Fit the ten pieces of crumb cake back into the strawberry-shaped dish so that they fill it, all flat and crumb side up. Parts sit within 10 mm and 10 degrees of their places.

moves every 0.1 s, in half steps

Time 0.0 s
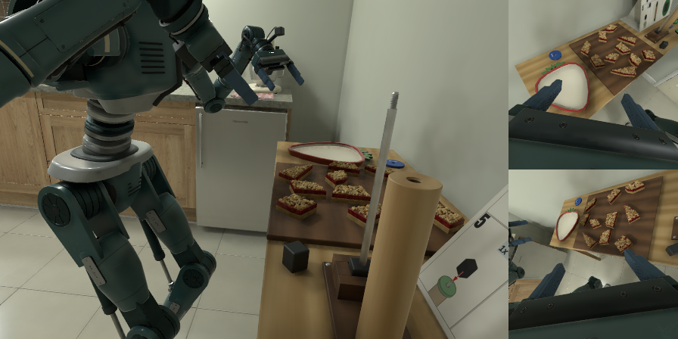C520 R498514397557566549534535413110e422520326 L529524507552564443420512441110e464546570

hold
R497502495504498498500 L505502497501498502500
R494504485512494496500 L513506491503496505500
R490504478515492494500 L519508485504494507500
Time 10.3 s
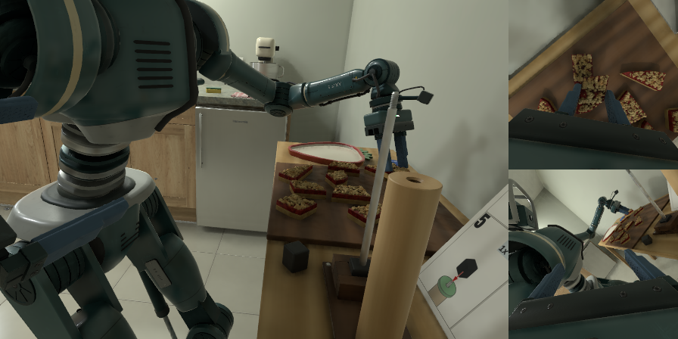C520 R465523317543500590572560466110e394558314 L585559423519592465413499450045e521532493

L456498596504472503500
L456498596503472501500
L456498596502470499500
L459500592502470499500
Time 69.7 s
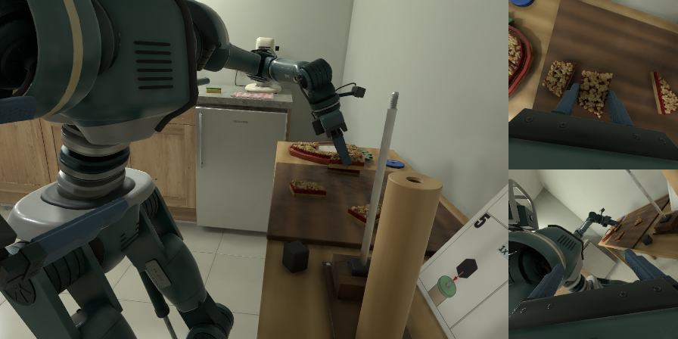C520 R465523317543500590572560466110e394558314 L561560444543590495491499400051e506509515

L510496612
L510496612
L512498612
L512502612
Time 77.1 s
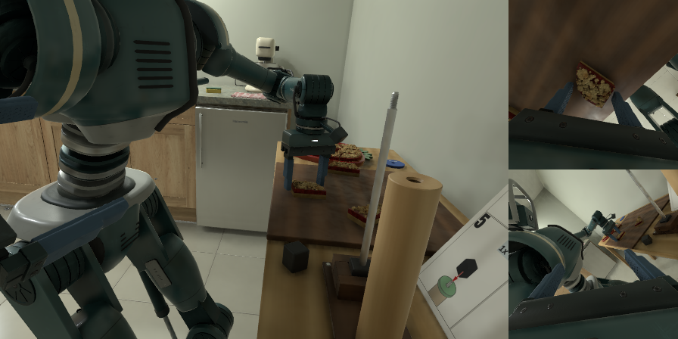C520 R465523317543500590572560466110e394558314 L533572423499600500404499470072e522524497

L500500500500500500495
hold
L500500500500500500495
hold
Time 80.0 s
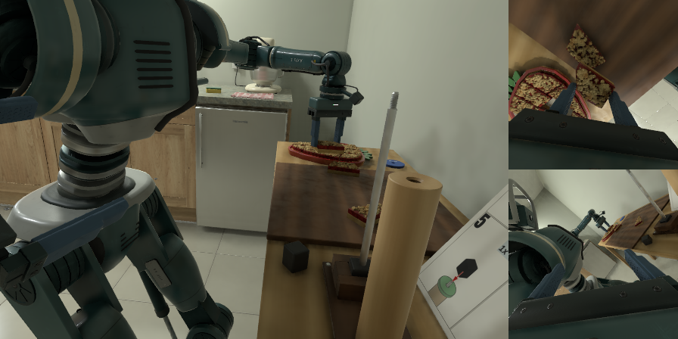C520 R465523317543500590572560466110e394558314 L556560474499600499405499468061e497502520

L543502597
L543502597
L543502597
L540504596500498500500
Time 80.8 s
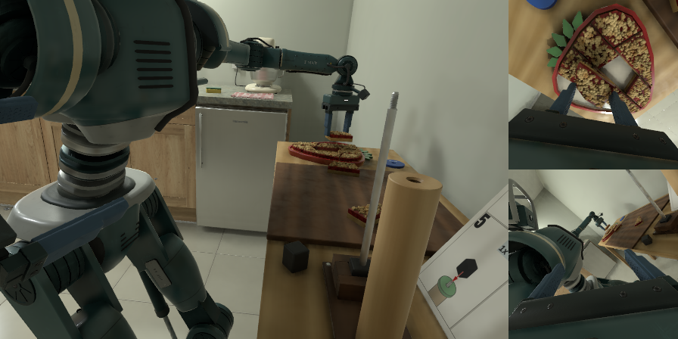C520 R465523317543500590572560466110e394558314 L574562516499600499406499467061e499504519

L532508569
L525508550
L515506533501498502500
L508502516
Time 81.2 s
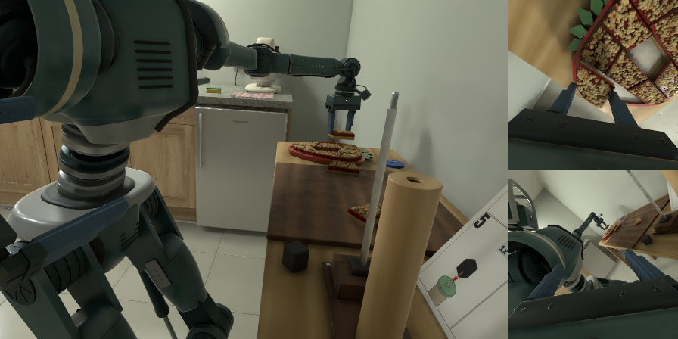C520 R465523317543500590572560466110e394558314 L579564527499600499406499466061e506508515

hold
hold
hold
L500506500500502500500
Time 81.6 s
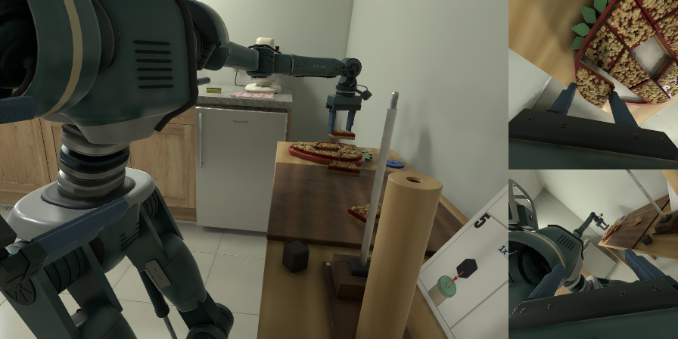C520 R465523317543500590572560466110e394558314 L580564528499600499406499466061e507508515

L501514502
L501520502e502496499
L500522500e497500499
L501520497e497502499
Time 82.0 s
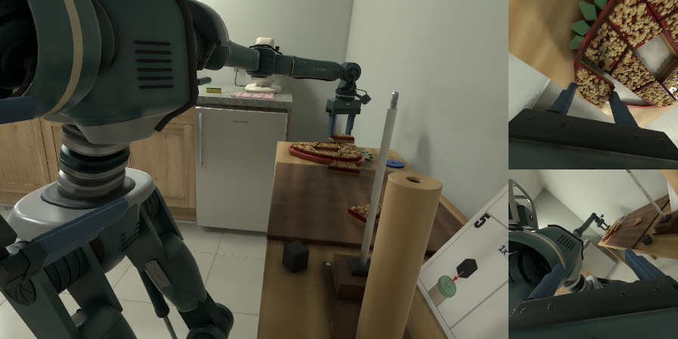C520 R465523317543500590572560466110e394558314 L580568528499600499406499467061e507508514

L501522493
L502522495
L499522498500500500515
L498514501500500500506
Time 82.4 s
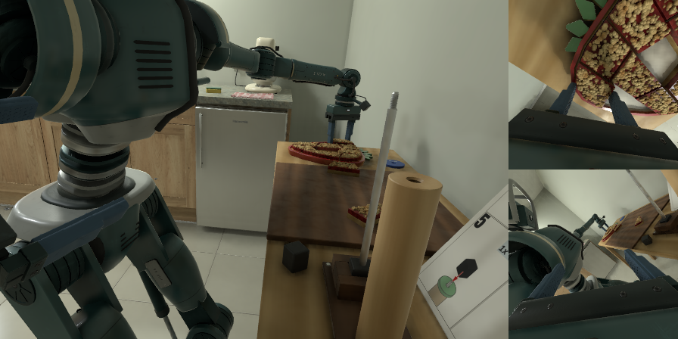C520 R465523317543500590572560466110e394558314 L580573527499600499406499466063e507509514

hold
hold
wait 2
L500478500
L500458500
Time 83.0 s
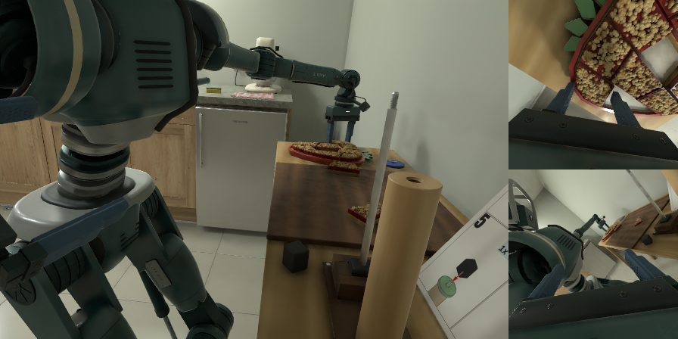C520 R465523317543500590572560466110e394558314 L580573527499600499406498467067e507509514

L499448498501502497500
L498448492501506497495
L498458488503510496500
L498472483504516495495
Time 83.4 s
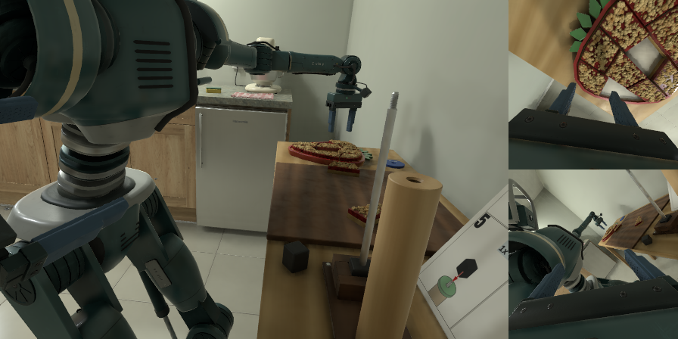C520 R465523317543500590572560466110e394558314 L580561526501600500404501470062e505506516

L496488475505522493500
L496496471507528492500
L493500465509532491500
L494500463510534490500
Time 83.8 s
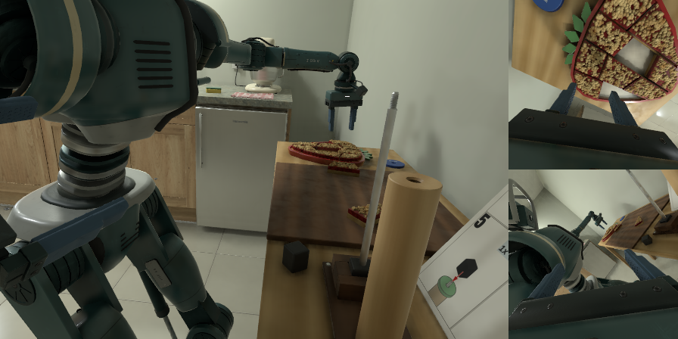C520 R465523317543500590572560466110e394558314 L579559520508600505401508490061e499503519

L493500461510534490500
L494500463509534491500
L494500463510534493500
L493500461510534493500
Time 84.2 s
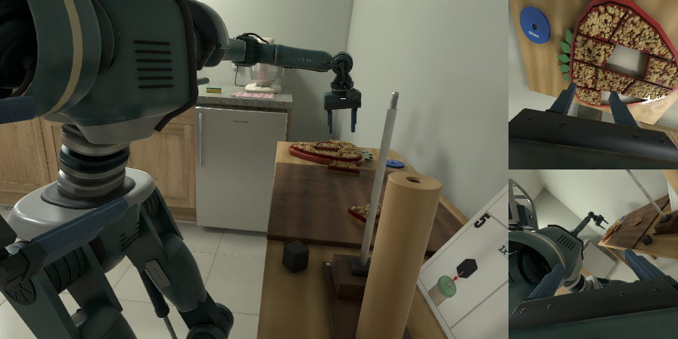C520 R465523317543500590572560466110e394558314 L577559513516598509402515513061e494500521

L492500464509534495500
L492500464509534495500
L494502463510534497500
L493502461508534498500
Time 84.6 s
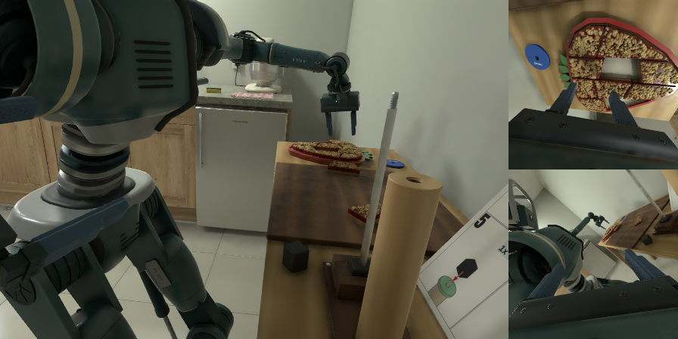C520 R465523317543500590572560466110e394558314 L575560504523597512411516542061e492499522

L493500461509534500500
L494498463509534500500
L494500463507534501500
L494500463506534503500
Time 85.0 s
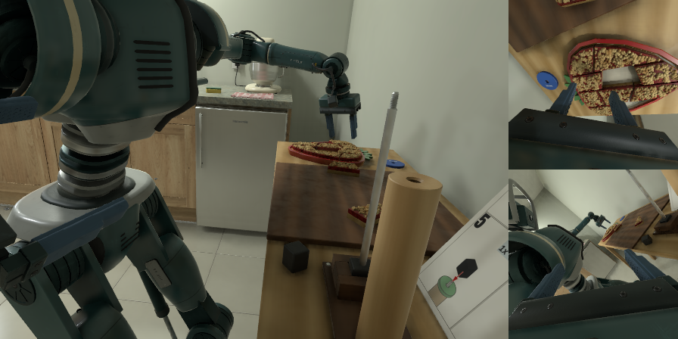C520 R465523317543500590572560466110e394558314 L574559495527596511425513565061e492499522

L493500461506532503500
L493500461506532503500
L494500463506534506500
L494500463505534509500
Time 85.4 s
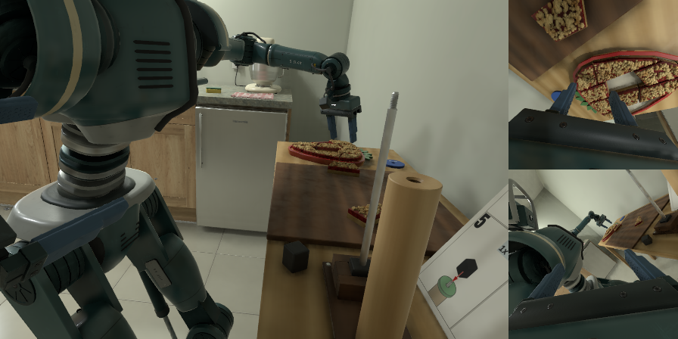C520 R465523317543500590572560466110e394558314 L572559487526596509443508582061e494500522

L493500461505534509500
L491500462505534509500
L493500461503534510500
L494500463501534511500
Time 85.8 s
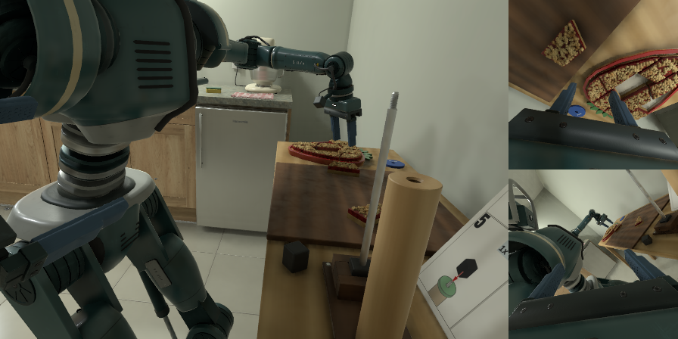C520 R465523317543500590572560466110e394558314 L570559479522597506466502594061e498503520

L494502463502534512500
L492502464502532512500
L493500461500534513500
L493500461500534513500
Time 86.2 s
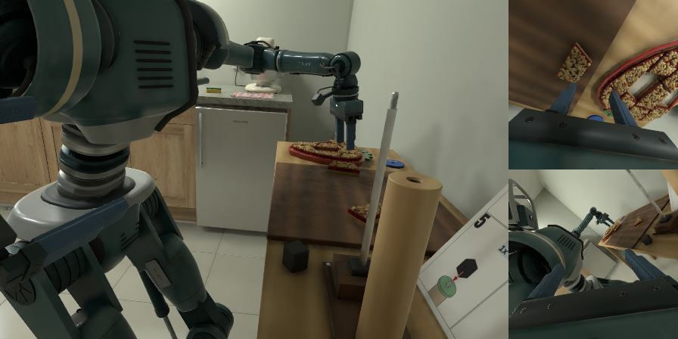C520 R465523317543500590572560466110e394558314 L569559470514599502491499600061e503506517

L494502463500534513500
L492506464499534514500
L494510467499530514500
L494512472499524512500
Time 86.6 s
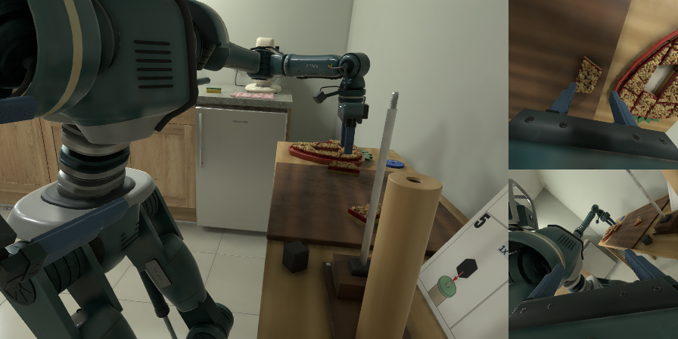C520 R465523317543500590572560466110e394558314 L567561463504600500516500599061e509510513

L496514480499518507500
L497514486500512504500
L499510494499506503500
hold
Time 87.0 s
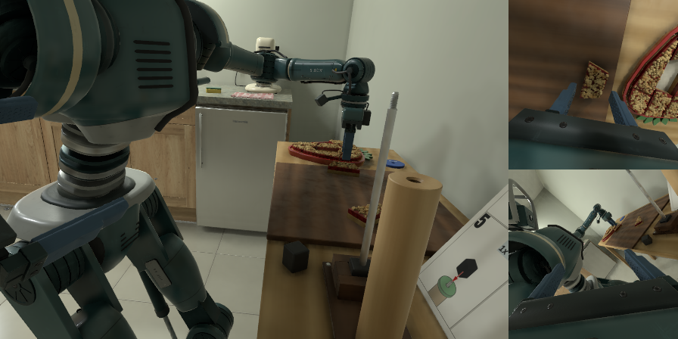C520 R465523317543500590572560466110e394558314 L567563459500600499525501597061e511512511

L500500500500500500500
L500500500
L500504500
L499518503e497494504
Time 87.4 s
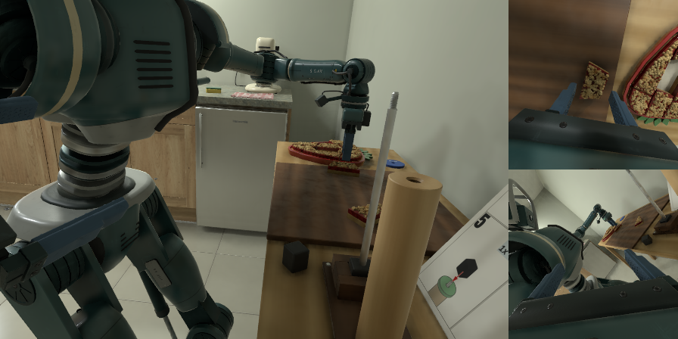C520 R465523317543500590572560466110e394558314 L566564459500600499526501597061e511512511

L498532505
L500530504
L501522502
L500512500
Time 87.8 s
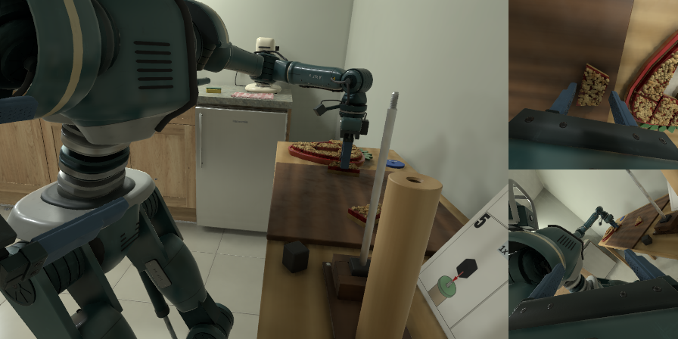C520 R465523317543500590572560466110e394558314 L567569460500600499525501597061e511512511

hold
hold
L500500500500500500495
hold
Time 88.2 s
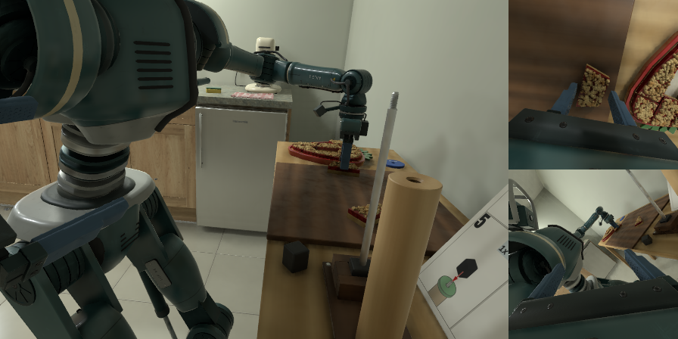C520 R465523317543500590572560466110e394558314 L566570460500600499525501597056e511512511

L500500500500500500495
L500500500500500500495
L500500500500500500495
L500500500500500500495
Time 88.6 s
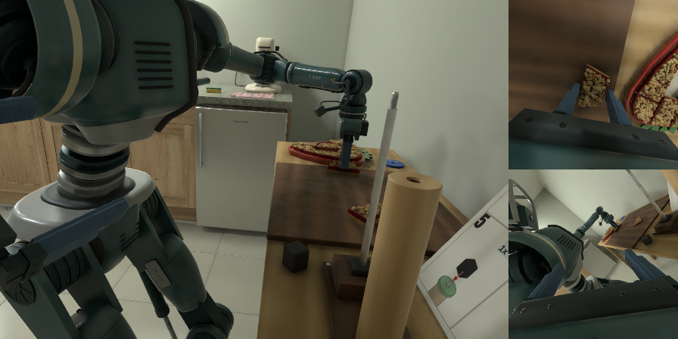C520 R465523317543500590572560466110e394558314 L566570460500600499525501597047e511512511

L500500500500500500495
hold
L500498500500500500495
L500484500
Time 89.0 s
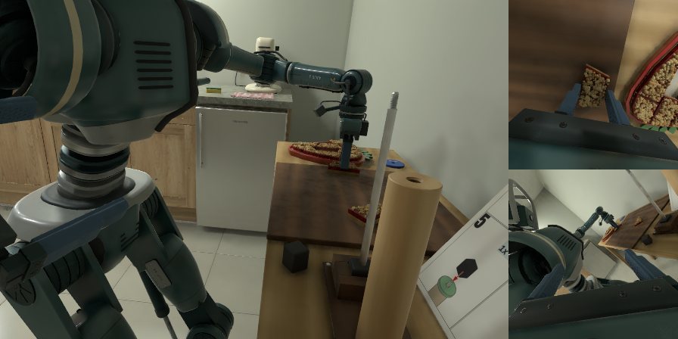C520 R465523317543500590572560466110e394558314 L566570460500600499525501597046e511512511

L500470500500500500505
L500460500
L500460500
L500474500
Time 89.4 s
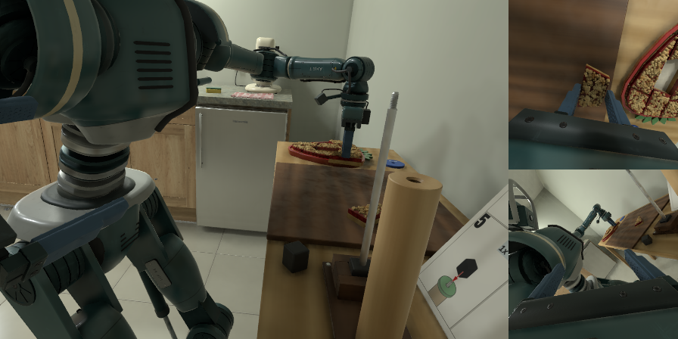C520 R465523317543500590572560466110e394558314 L566562460500600499525501597045e511510511

hold
hold
hold
L501500502500496500500
L500498504500490500500
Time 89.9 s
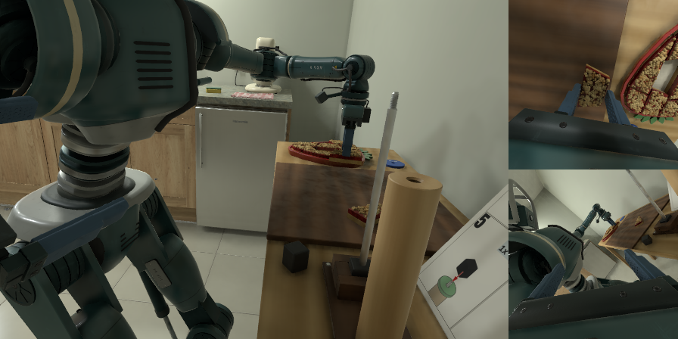C520 R465523317543500590572560466110e394558314 L566561460500600499523501597045e511510511

L499496507500482500500
L498496510500476500500
L498496513500470500500
L500494516500464500500
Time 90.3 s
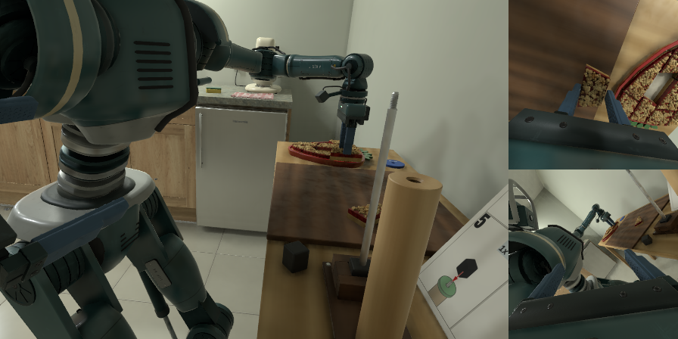C520 R465523317543500590572560466110e394558314 L566561463500600499504501600045e510509512

L500494516500462500500
L500496516500462500500
L498496517500464500500
L498496517500464500500
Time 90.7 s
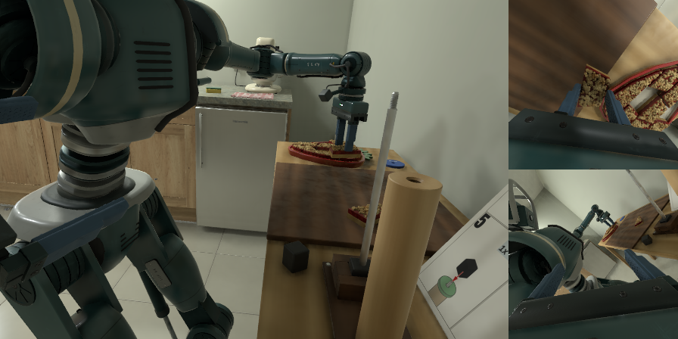C520 R465523317543500590572560466110e394558314 L566559466500600499476501597045e508508514

L498496517500462500500
L500496516500462500500
L500496516500462500500
L500496516500464500500
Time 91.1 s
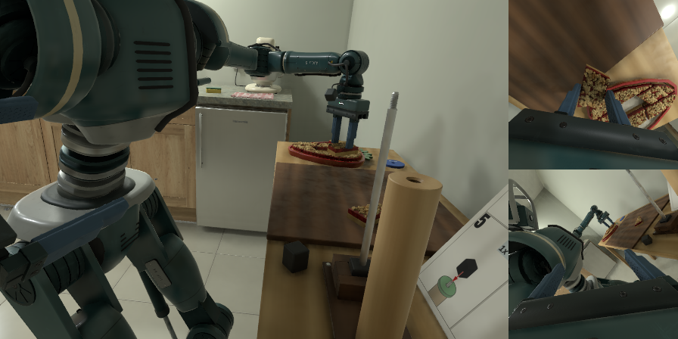C520 R465523317543500590572560466110e394558314 L566559470500600499449500586045e506507515

L500496516500464500500
L500498516500462500500
L498498517500462500500
L497498515500464500500
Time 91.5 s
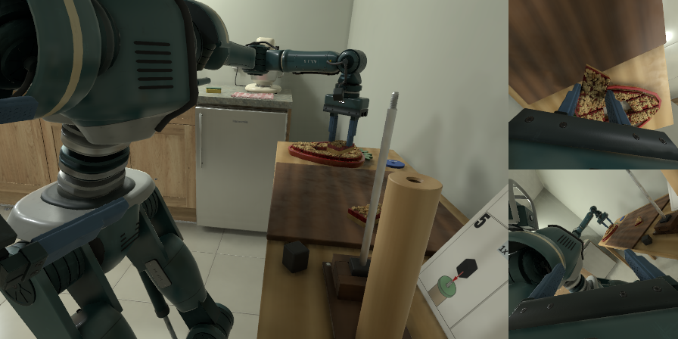C520 R465523317543500590572560466110e394558314 L566558474500600499427500569045e504506516

L499498514500464500500
L500498516500462500500
L500498516500462500500
L498498517500462500500
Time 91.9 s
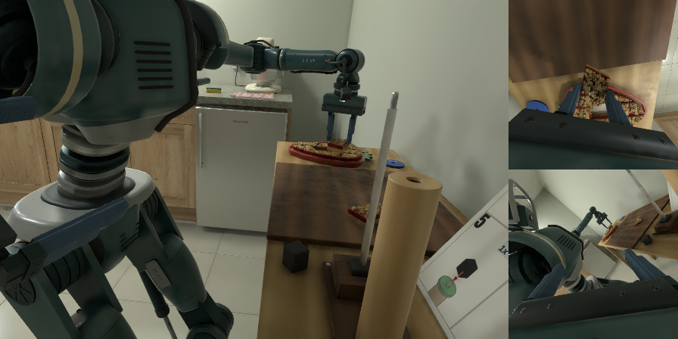C520 R465523317543500590572560466110e394558314 L565558477500600499411500545045e502505518

L498500517500464500500
L500500516500464500500
L500500516500462500500
L498498517500462500500
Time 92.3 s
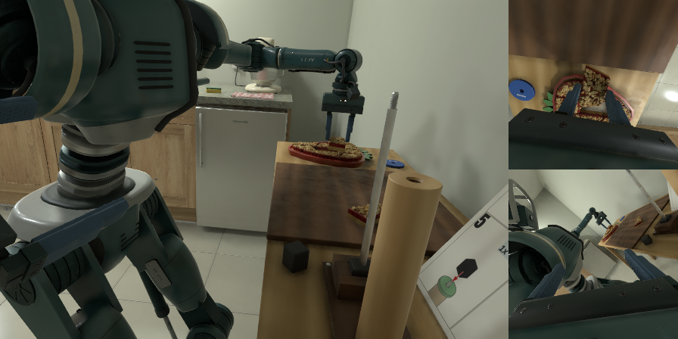C520 R465523317543500590572560466110e394558314 L565558480499600499403500522045e500504519

L498500517500464500500
L500500516500464500500
L500500516500462500500
L500500516500462500500
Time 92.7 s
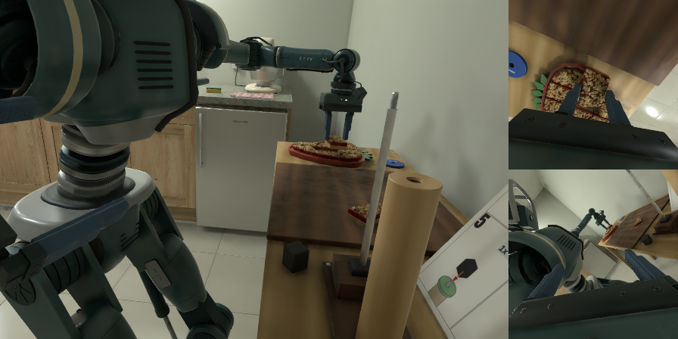C520 R465523317543500590572560466110e394558314 L565558484500600499400499491045e499503519

L498502517500462500500
L498502517500462500500
L499502514500464500500
L499502514500464500500
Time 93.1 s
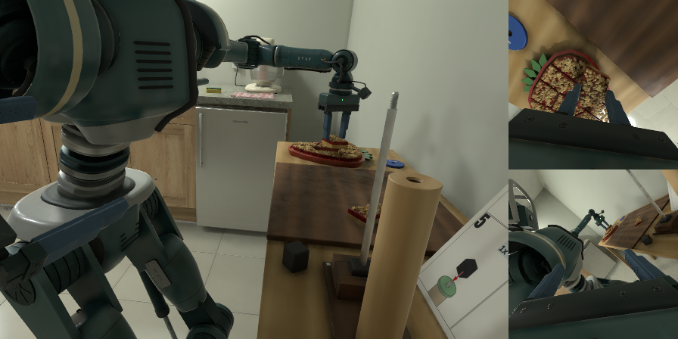C520 R465523317543500590572560466110e394558314 L565559487500600499407499463045e497502520

L498502517500464500500
L498502517500462500500
L500502516500462500500
L500502516500464500500
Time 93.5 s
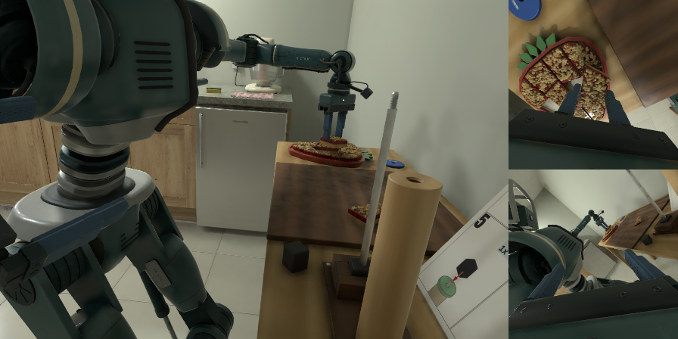C520 R465523317543500590572560466110e394558314 L564559491500600499419499441045e495501521

L500504516500464500500
L498504517500462500500
L498504517500462500500
L500504516500462500500
